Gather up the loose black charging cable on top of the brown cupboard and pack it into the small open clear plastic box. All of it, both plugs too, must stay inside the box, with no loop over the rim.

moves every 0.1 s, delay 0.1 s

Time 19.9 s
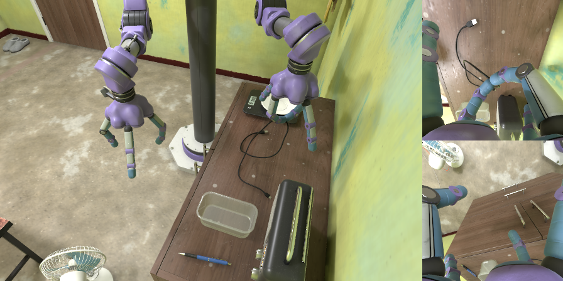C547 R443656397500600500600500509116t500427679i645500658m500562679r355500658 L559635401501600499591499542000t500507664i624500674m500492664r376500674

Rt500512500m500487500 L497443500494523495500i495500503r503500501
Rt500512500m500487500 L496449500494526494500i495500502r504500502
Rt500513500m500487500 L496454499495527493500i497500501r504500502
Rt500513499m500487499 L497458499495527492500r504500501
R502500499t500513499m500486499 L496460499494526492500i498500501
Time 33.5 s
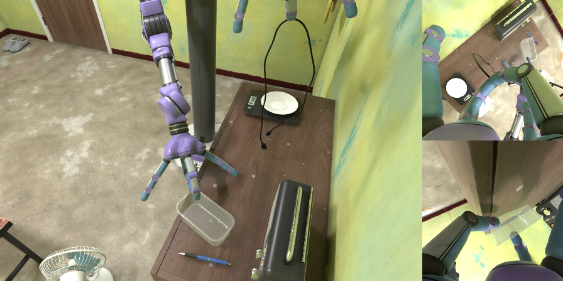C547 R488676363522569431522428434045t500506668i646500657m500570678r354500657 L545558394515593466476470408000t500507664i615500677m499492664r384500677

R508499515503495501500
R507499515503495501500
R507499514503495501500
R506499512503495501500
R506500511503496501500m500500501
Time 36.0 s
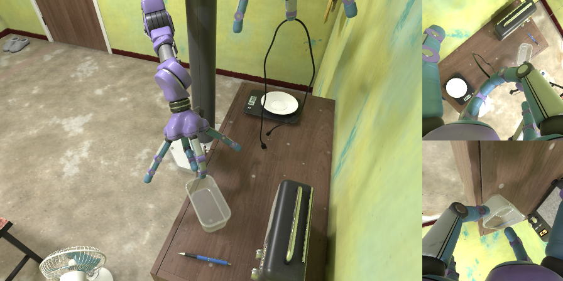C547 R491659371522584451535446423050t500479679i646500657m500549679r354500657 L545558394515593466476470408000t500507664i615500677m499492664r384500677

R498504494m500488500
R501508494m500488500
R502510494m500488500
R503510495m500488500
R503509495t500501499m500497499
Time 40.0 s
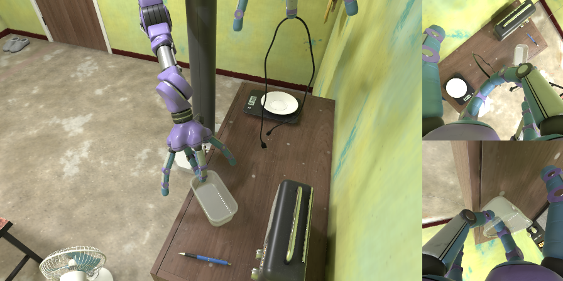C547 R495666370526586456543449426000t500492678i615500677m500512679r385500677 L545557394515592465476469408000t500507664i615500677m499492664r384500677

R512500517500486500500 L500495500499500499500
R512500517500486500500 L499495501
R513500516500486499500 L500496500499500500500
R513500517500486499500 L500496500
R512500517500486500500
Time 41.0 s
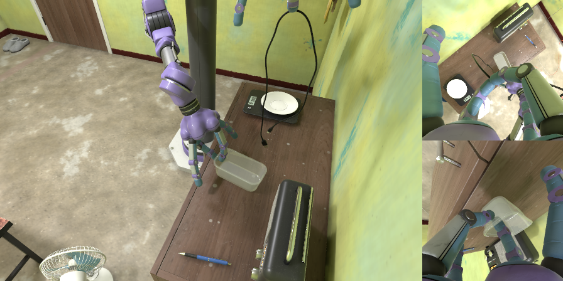C547 R509666389544586474575449458000t500492678i615500677m500512679r385500677 L545554394516592464476468408000t500507664i615500677m499492664r384500677

R510500516501487500500m500486492
R509501515501487500500
R507500514500489500500
R505500512500491500500
R504501509501493499500
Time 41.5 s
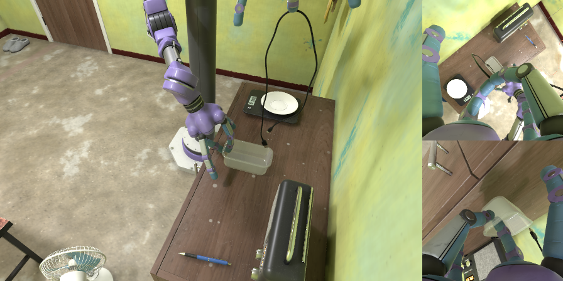C547 R513666398549586485582449476000t500492678i615500677m500512679r385500677 L545554394516592464476468408000t500507664i615500677m499492664r384500677

R504502506501495499500
R502502503500497500500
R501501501500499500500
hold
hold
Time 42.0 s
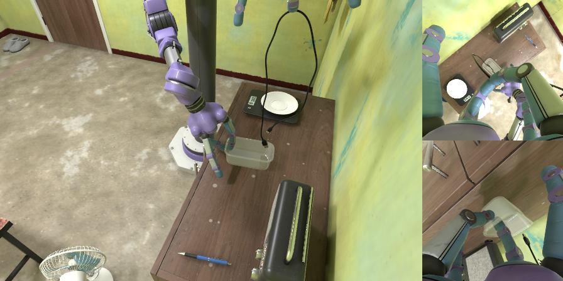C547 R515667400550586488584449481000t500492678i615500677m500511679r385500677 L545554394516592464476468408000t500507664i615500677m499492664r384500677

Rt500505498m500490494
Rt500502499m500496498
Rt500499500m500501500
Rt500497500m500503500
Rt500495499m500505499
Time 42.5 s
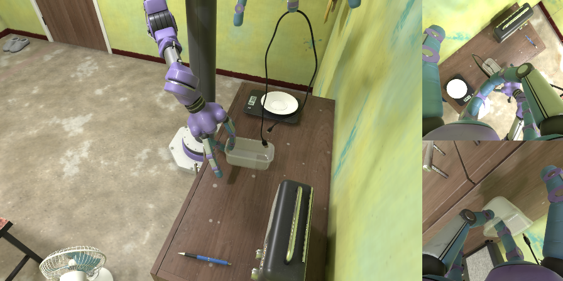C547 R515667400550586488584448481003t500491679i615500677m500513680r385500677 L545554394516592464476468408000t500507664i615500677m499492664r384500677

Rt500487501i514500493m500511499r486500493
Rt500489500i521500489m500508500r483500491
Ri517500490r483500490
Ri515500489r484500489
Ri512500491r487500490
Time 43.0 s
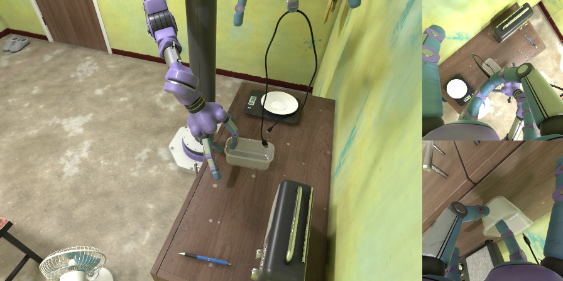C547 R515667400550586488583448481024t500478679i634500667m500522679r368500668 L545554394516592464476468408000t500507664i615500677m499492664r384500677

Rr490500492
Ri505500496r494500495
Rr496500497
Ri501500499
R500499500i503500497
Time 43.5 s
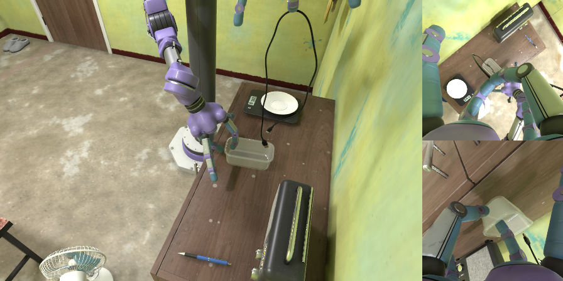C547 R515667400550586488584448481025t500478679i643500660m500522679r354500658 L545554394516592464476468408000t500507664i615500677m499492664r384500677

R499494500
R499488501
R496482501
R493478501
R486479500
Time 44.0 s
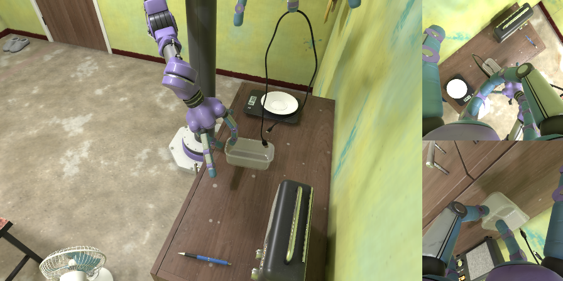C547 R513661400550586488583448481025t500478679i643500660m500522679r354500657 L545554394516592464476468408000t500507664i615500677m499492664r384500677

R478484500500501500500
R466489498500501499500
R456493498500502498500
R449496498
R448497498501502499500
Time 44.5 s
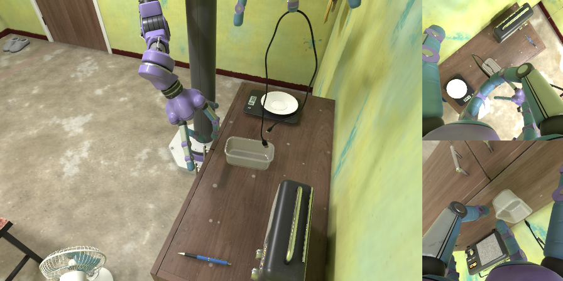C547 R496654400551585486582447479025t500478679i643500660m500522679r354500657 L545554394516592463476468408000t500507664i615500677m499492664r384500677

R449497498501502499500
R452497498500502499500 L500500500500500499500
R461498498500502499500
R472499499
R485499499
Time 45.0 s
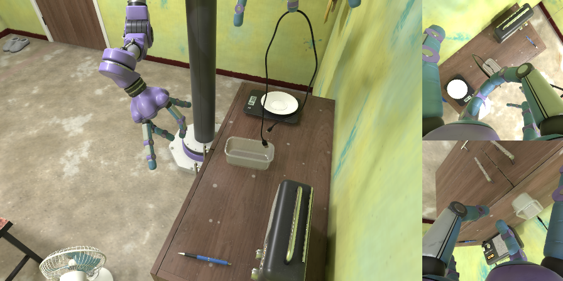C547 R472652399552584484580446476025t500478679i643500660m500522679r354500657 L545554394516592463475468409000t500507664i615500677m499492664r384500677

hold
hold
hold
L500501500
L500501500500501501500
L501503501499501501500
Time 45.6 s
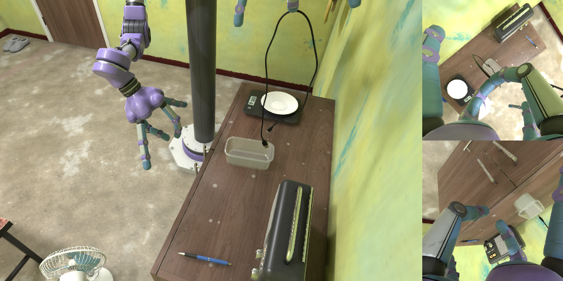C547 R470652399552584485580446476025t500478679i643500660m500522679r354500657 L545554394516592463475468409000t500507664i615500677m499492664r384500677

L501505501499501501500
L501507501499502502500
L502509501499502504500
L504512502499502506500
L504514502498502507500
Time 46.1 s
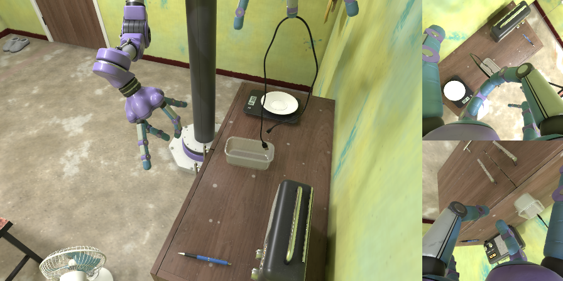C547 R470652399552584485580446476025t500478679i643500660m500522679r354500657 L545557394511592461474465410000t500507664i615500677m499492664r384500677

L504516502499502508500
L505517503500502510500
L507519502501501511500
L507522502503500510500
L505523502504500509500
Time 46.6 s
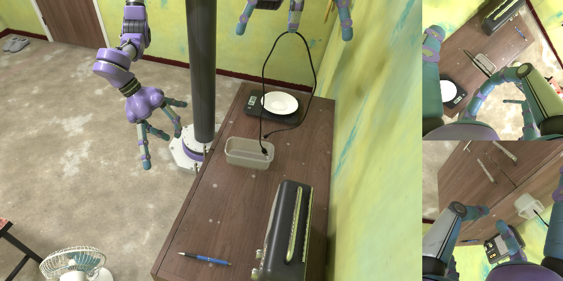C547 R470652399552584485580446476025t500478679i643500660m500522679r354500657 L548567396494592461478460411000t500507664i615500677m499492664r384500677

L505524501505500508500
L503523500506500505500
L500522498507501502500
L496518495507501500500
L494514492507501499500
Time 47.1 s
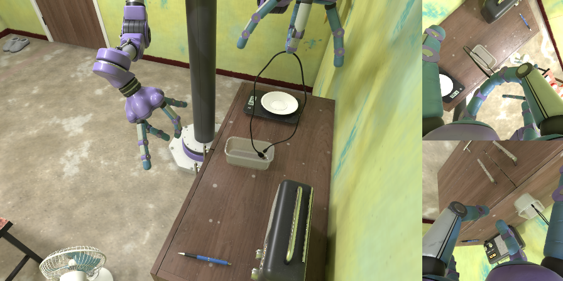C547 R470652399552584485581446476025t500478679i643500660m500522679r354500657 L549579396485595471481469407000t500507664i615500677m499492664r384500677

L492508490505501499500
L491503489502500500500
L492501490
L493501492500500501500
L495500494500500501500
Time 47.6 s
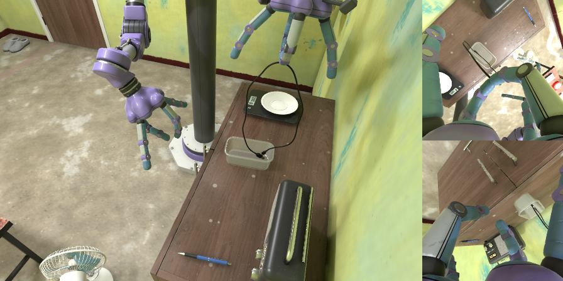C547 R470652399552584485581446476025t500478679i643500660m500522679r354500657 L544583391486596478480475405000t500507664i615500677m499492664r384500677

L496500495
hold
L498499498
hold
hold
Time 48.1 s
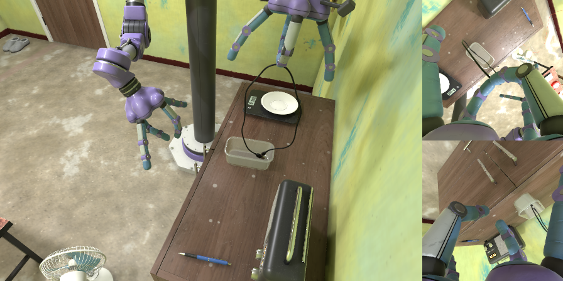C547 R470652399552584485581446476025t500478679i643500660m500522679r354500657 L543583389485596478481475405000t500507664i615500677m499492664r384500677

hold
hold
hold
hold
hold
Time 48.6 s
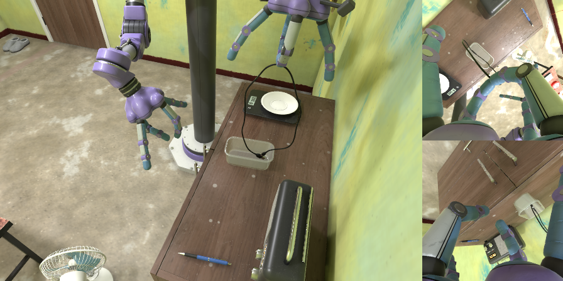C547 R470652399552584485581446476025t500478679i643500660m500522679r354500657 L543583389485596478481475405000t500507664i615500677m499492664r384500677

L501498499
L501496498
L500494498499499500500
L498494497
L494494496
